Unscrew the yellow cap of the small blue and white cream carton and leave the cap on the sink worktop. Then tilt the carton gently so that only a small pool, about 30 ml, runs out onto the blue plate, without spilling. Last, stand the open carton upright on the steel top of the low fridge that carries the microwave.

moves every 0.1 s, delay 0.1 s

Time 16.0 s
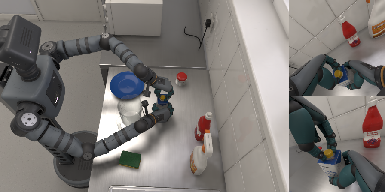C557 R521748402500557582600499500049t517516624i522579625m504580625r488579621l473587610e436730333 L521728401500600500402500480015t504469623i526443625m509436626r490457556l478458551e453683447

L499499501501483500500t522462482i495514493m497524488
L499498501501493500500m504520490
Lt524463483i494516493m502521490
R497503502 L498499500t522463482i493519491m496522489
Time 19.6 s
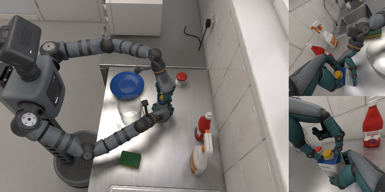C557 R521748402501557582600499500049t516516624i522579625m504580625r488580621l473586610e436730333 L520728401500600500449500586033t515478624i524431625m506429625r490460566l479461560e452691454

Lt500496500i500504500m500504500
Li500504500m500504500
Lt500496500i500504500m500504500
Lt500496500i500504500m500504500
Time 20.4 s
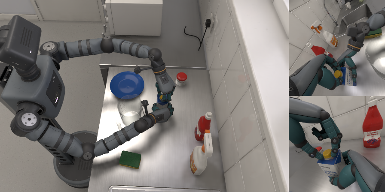C557 R521748402501557582600499500049t516516624i522579625m504580625r488580621l473586610e436730333 L520728401500600500449500586022t515474624i524439625m506434625r490460566l479461560e452691454

Lt501482495i498507497m500509497r500499498l500499498
Lt502478494i498509497m500511496r500500497l501500497
Lt502479494i498510497l501499497
Lt502476492i498511496m499512495r500500497l501499497
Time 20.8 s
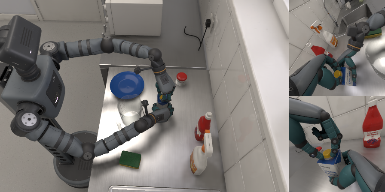C557 R521748402501557582600499500049t516516624i522580625m504580625r488580621l473586610e436730333 L520728401500600500449500586018t515471624i524441625m507436625r490460564l479461557e452691454

L498499500500499500500t502475491i498512495m499513495r500500497
L499499500500490500500l500500498
L499499499500480500500r500500497l500500498e497495510
L499499498500474500500l500500498
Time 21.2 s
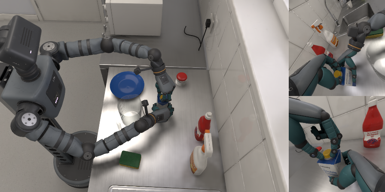C557 R521748402501557582600499500049t516516624i522580625m504580625r488580621l473586610e436730333 L520728401500600500440500580017t514471624i524442624m506435625r491460561l479460555e452690457

L499499498500473500500t505473490m499515494r499499497l500499498
L499499499500481500500t508469488i497511496m499518492l500499498
Lt508466485i497511496m499520491
Lt510464484i498511495m499521490r500499499l500499499
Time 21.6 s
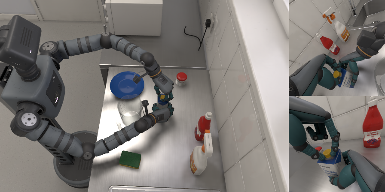C557 R521748402501557582600499500049t516516624i522580625m504580625r488580621l473586610e436730333 L520728401500600500419500558015t511470624i523445624m506435625r490459557l479459552e451688459

L499499500t510462482i498513494m498523489
L499499500500499500500t511463483m498524489r500499499
L500499501500492500500
L501499502500483500500
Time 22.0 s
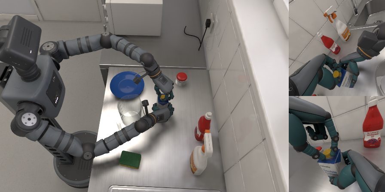C557 R521748402500557582600499500049t516516624i522580625m504580625r488580621l473586610e436730333 L520728401500600500418500557013t511470624i524446623m501436625r490458557l478458551e451688459

Rt500539488i498477495m501487497r500494500l500499500 L500499502500485500500
Lt512462482i497510496r500499499
hold
L500499502500498500500
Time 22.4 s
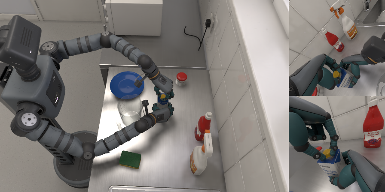C557 R521748402500557582600499500049t516517624i521580625m505581626r488581622l473585610e436730333 L520728401500600500410500544013t509470623i523447623m502435626r490458556l478458551e451687459

hold
hold
L500499501500489500500
L500499500500481500500t515462482m503524488
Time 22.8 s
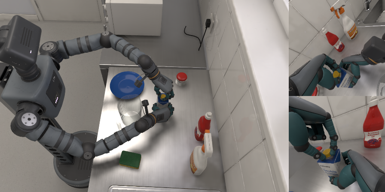C557 R521748403500557582600499500049t516517624i521580625m505581626r488581622l473585610e436730333 L520728401500600500409500542014t509470623i522447623m502435626r490457556l478458551e451687459

L499499500500486500500
hold
L499499502501498500500t501469484i499510495m499521490
Lt499480489i498518492m499512494
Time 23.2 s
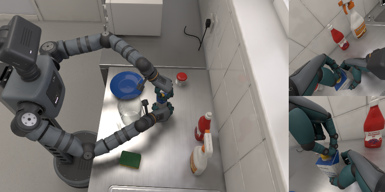C557 R520748403500557582600499500049t514514624i521578625m505579625r488580622l473585610e436730333 L521728401500600500404500527000t521451618i522444624m506447622r490457556l478458551e451686457

Lt499481490i496519492
L497499500t501484492i497518493m498511495
L498494500t500492497i502515495m498505498r500501502l500500501
Rt503542487i499480496m500489498l500499500 L499488499t497508503i501502498m498497501r500501504l501501503
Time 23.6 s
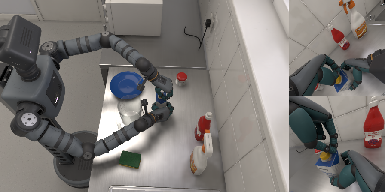C557 R520748403501557582600498500049t514514624i521578625m505579625r488579622l473585610e436730333 L521727401500600500404500526000t519449618i523444625m509448623r490457556l478458551e451685457

L499484499t496518506i500494500m498491502r500502508l501502505e499490496
L497485500t497518505m500490502
L497491501r500500504
Lm500497501r500500502l500500502
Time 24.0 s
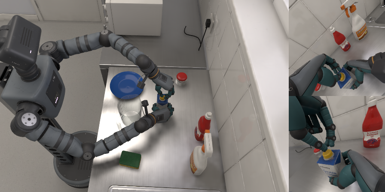C557 R521748402501557582600499500049t516515624i521579625m505579625r487579622l473584610e436730333 L521721401500600500404500526012t515466624i524439625m507438625r490460564l479460556e451682456

L499500500i500499500r500500502
Lm500501500l500500502
L498500500500504500500t500503500i500497500m500498500
L498500501500520500500t500508500i500491500m500492500
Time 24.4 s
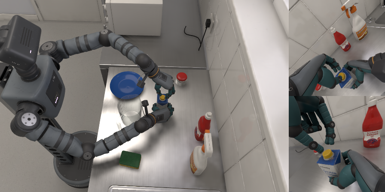C557 R521748402501557582600499500049t516515624i521579625m505579625r487579622l473584610e436730333 L521721401500600500404500527016t515469624i524438625m507437626r490460566l479460558e451682456

L498500502500536500500t500510500i500489500m500490500l500501501
L498499503500541500500i500492500
L498500502500538500500
L498502501500527500500
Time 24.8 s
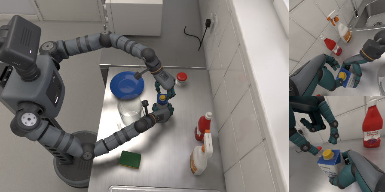C557 R521748402501557582600499500049t516515624i521579625m505579625r487579622l473584610e436730333 L521721401499600500429499570036t515479624i524427625m507428626r490460566l478461559e452686455

L498504501500516499500
L497507502500510499500
L497510502500507500500
L498511501
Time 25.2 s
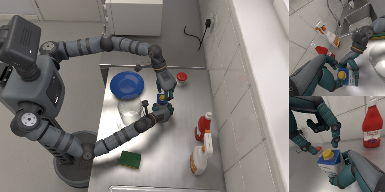C557 R521748402501557582600499500049t516515624i521579625m505579625r487579622l473584610e436730333 L521724402500600500447500585037t515479624i524427625m507427626r490460566l478461559e452688453

L498512500
L498508501
L498503501
hold
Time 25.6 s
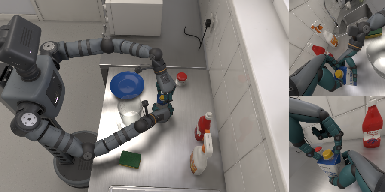C557 R521748402501557582600499500049t516515624i521579625m505579625r487579622l473584610e436730333 L521728402500600500449500586037t515479624i524427625m507427626r490460566l478461559e452690453

hold
Lt500497500i500503500m500504500
Lt500495500i500505500m500506500
Lt500495500i500505500
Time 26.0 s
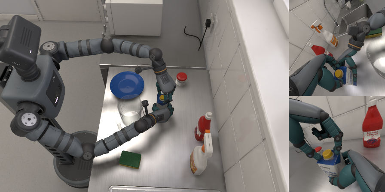C557 R521748402501557582600499500049t516515624i521579625m505579625r487579622l473584610e436730333 L520728402500600500449500586034t515478624i524428625m507429626r490460566l478461559e452690453

Lt500496500i500505500m500506500
Rt500540487r501494499l500499500 Lt500496500i500505500m500506500
Li500505500m500506500
Lt500501500i500505500m500501499
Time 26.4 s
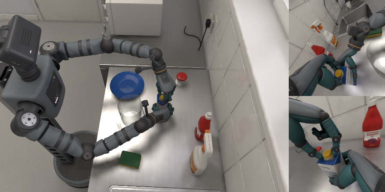C557 R521748402501557582600499500049t516515624i521579625m505579625r488579622l473583610e436730333 L520728402500600500449500586023t515473624i524435626m507436626r490460566l478461559e452690453

Lt500499500i500501500m500502499
Lt500494499i499502499m500504498
Lt501488497i499504498m499507498r500500497l501499498
Lt501490498
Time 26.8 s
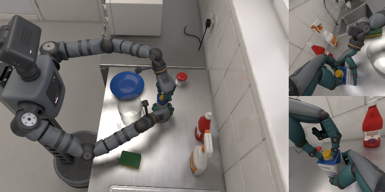C557 R521748402501557582600500500049t516515624i521579625m505579625r488579622l473583610e436730333 L521728402500600500449500586022t515473625i524436625m507436626r490460566l478461559e452690453

Lr500500497l501499497
Lt500491498r500500497
Ll500500498
L498499500500498500500r500500497l500500498
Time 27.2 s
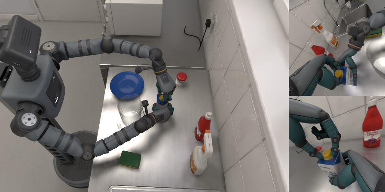C557 R521748402501557582600500500049t516515624i521579625m505579625r488579622l473583610e436730333 L520728402500600500449500586021t515473624i524437625m506437626r490460562l479460556e452690453

L498499500500489500500
L498499500500478499500r500500497l500499498e497496514
L498499500500472499500
L498499500500473500500t503491498r500499498l500499498
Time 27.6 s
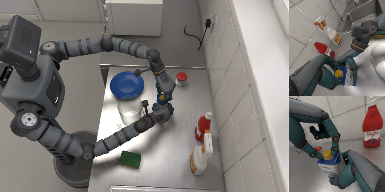C557 R521748402501557582600499500049t516515624i521579625m505579625r488579622l473583610e436730333 L520728402500600500431500572020t513472624i524437625m506437626r490460559l479459554e451689459

L499499499499482500500
Lt507490498m500508497r499499499l500499498
Lt508488498i499503500r499499499
Lt508487497m500509497
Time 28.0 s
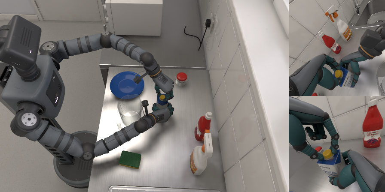C557 R521748402500557582600499500049t516516624i521579625m505579625r488579622l473583610e436730333 L520728402500600500417500556020t511472624i524438625m506436626r490459557l478458551e451688460

Lt508483495i499506498m499511495r500499499
Lt509471489i498512496m499516493r500499500l500501501
Lt511462483i497516494m499521490
L498499499500498500500i497516494
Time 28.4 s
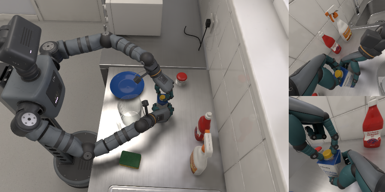C557 R521748402500557582600500500049t516516624i521579625m505579625r488579622l473583610e436730333 L520728402500600500418500557018t511471624i524439625m507437626r490458556l478459551e451688460

L498499499500495500500t511461482i497517493m497522489l501500499
L497499499500493500500t512461482r500499499
L498499499500491500500l500499499
L498499498500490500500t514462482i496518493m503519491
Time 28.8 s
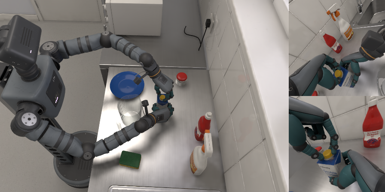C557 R521748402500557582600500500049t515516624i521579625m505579625r488580622l473583610e436730333 L520728402500600500414500550016t510470624i524439625m501440625r490457556l478459551e451687460

L498499498501489500500
hold
L498499498500497500500
hold
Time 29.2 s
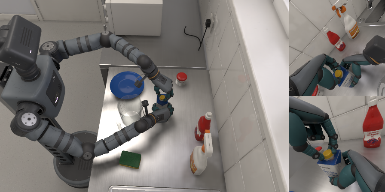C557 R520748402500557582600500500049t515516624i521579625m505580625r488580622l473583610e436730333 L520728401500600500408500540016t509470624i524439625m504439626r490457556l478458551e451687459

Lt516461481i496519492
L498499499500498500500
L499499499500492500500
L499499499500486501500t517461481m501519490
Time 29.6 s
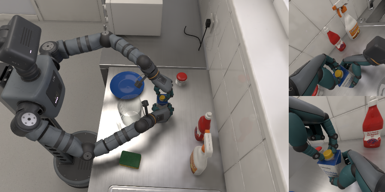C557 R520748402500557582600500500049t515516624i521579625m505580625r488580622l473583610e436730333 L520728401501600500407501538017t509470624i523439625m504439626r490457556l478458551e451686459

L498499499500489500500
hold
Lt519461481
L498500499500499501500
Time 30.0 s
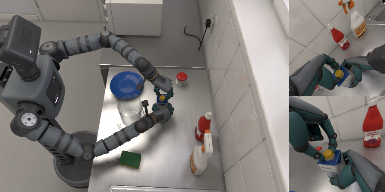C557 R520748402500557582600500500049t515515624i521579625m505580625r488580622l473583610e436730333 L520728401501600500404501527017t509470624i524439625m508438626r490457556l478458551e451686458

Lt520461480m497521489
L498499498
Rt502540487i500479495m499489497 Lt515469488i497515494m497516492
L498500499500501500500t505489497i499505498m497506498
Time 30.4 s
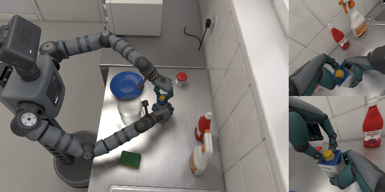C557 R520748402500557582600500500049t514515624i521579625m505580625r488580622l473583610e436730333 L521727402500600500404500527017t510471624i524439625m510439626r490457556l478458551e451686458

L498500500500504500500t499500500i500499500m499499500
L498500501500507501500t500501500i500499500m500499500e499499501
L498500501500510501500t500501500i500498500m500498500
L498500500500511500500t501501500i500498500m500498500
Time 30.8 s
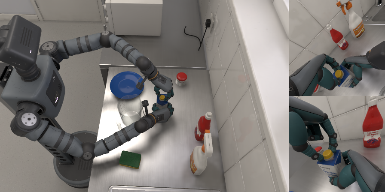C557 R521748402500557582600500500049t515515624i522579625m504579625r488579622l473583610e436730333 L521728402500600500406500534021t508473624i524437625m508436626r490457556l478458551e451685459

L498500500500512500500t502504500i499495500m500494500r500501501l500501501
L499500500500514500500t504506500i499490500m499491499r500500503l501503503
L499500501500517500500t505505500i500493500m498492499r500501505l501503504
L499499501500517500500t504502500i500497500m498497499r500503505l501501505
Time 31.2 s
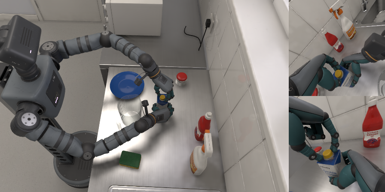C557 R521748402501557582600500500049t516516624i522579625m504580625r488579622l473583610e436730333 L521728402500600500415500553033t511477624i523429625m508429626r490457558l478460553e451687459

L499500500500515500500m499501500r500502505
L498500500500509500500i500501500r500501504l501501503
Lt501499500r500500502l501501502
Lr500500502l500500502
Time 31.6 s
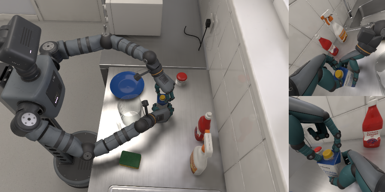C557 R521748402501557582600500500049t516516624i522579625m504580625r488579622l473583610e436730333 L521728402500600500426500567035t514478624i523428625m506428625r490460564l479461558e451689458

Lr500500502
hold
Ll500500501
L499500501
hold
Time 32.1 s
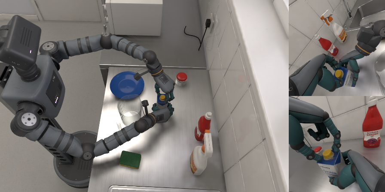C557 R521748402501557582600500500049t516516624i522579625m504580625r488579622l473583610e436730333 L521728402500600500426500567034t515478624i524429625m506428625r490460566l478461560e451689459

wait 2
Lt500496501i500505500m500505500
hold
Lt500496500i500505500m500505500
Lt500494500i500505500m500505500
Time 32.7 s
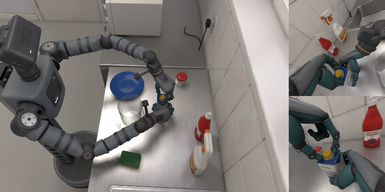C557 R521748402501557582600500500049t516516624i522579625m504580625r488579622l473583610e436730333 L521728402500600500426500567026t515474625i524433625m506433625r490460566l478461560e451689459

Li500505500m500505500
Lt501500500i500505500m500505500
Lt501492498i500504499m500503499
Lt502477492i498510496m500509495r500500498l501499498
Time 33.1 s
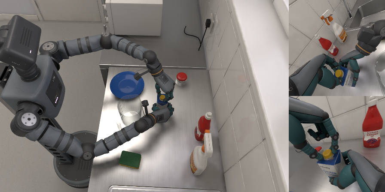C557 R521748402501557582600500500049t516516624i522579625m504579625r488579622l473583610e436730333 L521728402500600500426500567022t515473625i524437626m506437626r490460566l478461560e451689459

L498500500t504464485i497516494m499515492r500500497
Lt505461482i497519493m499517491l501500497
Li497519493m499518492r500500497l501500497
Lr500500497
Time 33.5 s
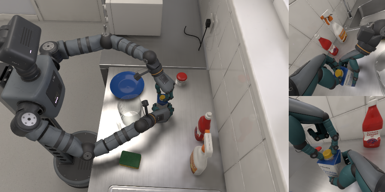C557 R521748402501557582600500500049t516516624i522579625m504580625r488579622l473583610e436730333 L521728402500600500426500567018t514470624i524437625m506438625r490460563l479461557e451689459

Lr500500497l500500498
Lr500500497l500500498
hold
Li497520492r500499497l500499498
hold
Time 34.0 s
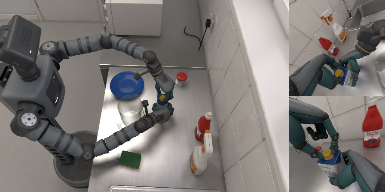C557 R521748402501557582600500500049t516516624i522579625m504580625r488579622l473583610e436730333 L521728402500600500426500567018t514470624i523437625m506438625r490460559l479460553e451689459

L498499499500496500500
L498499499500489500500r499499498l500499498
L498499499500484500500
L498499498500482499500
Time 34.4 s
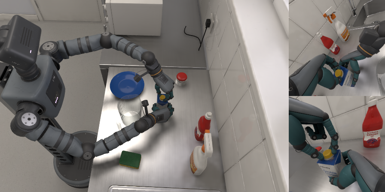C557 R521748402501557582600500500049t516516624i522579625m504580625r488579622l473583610e436730333 L520728402500600500417500556018t512470624i524438625m506437625r490458556l478459551e451688460

Rm500489499r500494499 L498499498500485499500m499518491r500498499
L498499499t511463483i497518493
hold
Lt514463483
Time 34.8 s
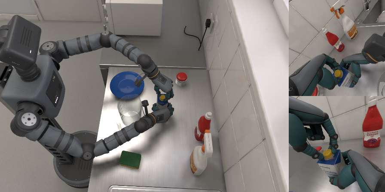C557 R521748402500557582600500500049t516516624i522579625m504580626r488580622l473583610e436730333 L520728401501600500410501545017t509470624i524439625m505437625r490457555l478459551e451687460

hold
L498499499500495501500e501495495
L498499498500488501500
L498499498500487500500t515462482
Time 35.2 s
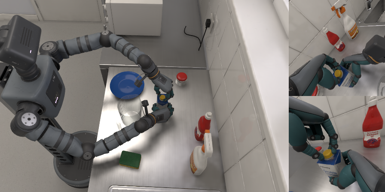C557 R521748402500557582600499500049t516516624i522579625m504580626r488580622l473583610e436730333 L520728401500600500407500537017t508469623i524439625m505437625r490457555l478459551e451685459

hold
hold
Lt516462482m500520490
hold
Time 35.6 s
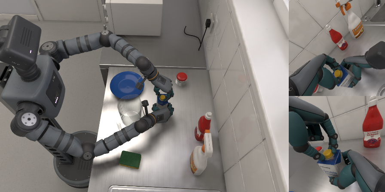C557 R521748402500557582600500500049t516516624i522579625m504580626r488580622l473583610e436730333 L520728401500600500405500532017t509470624i524440625m504436625r490457555l478459551e451685459

L499499499500498500500
L501499499
L503499499500495500500t517462482i496517493
L503499499500491500500
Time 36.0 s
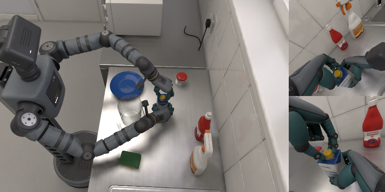C557 R521748402500557582600500500049t516516624i522580625m504580626r488580622l473583610e436730333 L521728401500600500404500529016t509470624i524440625m502437625r490457555l478459551e451685458

L502499499501491500500
Ri499477496m501487497 Lt518461481m503518491
hold
L500500501500498499500
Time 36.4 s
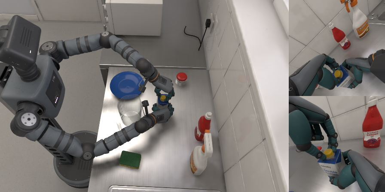C557 R521748402500557582600500500049t516517624i521580625m505580626r488580622l473583610e436729333 L521728401499600500403499523017t510471624i523439625m507437625r490457555l478459551e452684456

hold
hold
L498499500500501500500t511479493i499509497m498510496
L497499502500504500500t500499500i499500500m500501500
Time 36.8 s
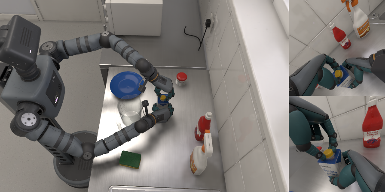C557 R521748402500557582600500500049t516516624i522580625m505580626r488580622l473583610e436730333 L521728401500600500403500523018t510471624i523439625m507437625r490457555l478459551e451684456

L497500502500507500500t500501500i500499500m500499500
L498500502500510500500t501501500i499498500m501499500
L498500502500513500500t502501500i500498500m500498500
L498500502500518500500t501502500i500498500m500498500
